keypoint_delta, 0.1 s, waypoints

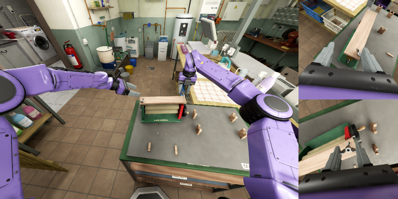R 222 410 507, 0 100 1, 98 0 -22, 38. L -84 391 488, 77 57 30, 36 0 -93, 70. Base. Camera 1500, 0 69 72, 100 0 0

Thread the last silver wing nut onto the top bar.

R500513501509500497491500501 L499501499502498502501498502 B500500500
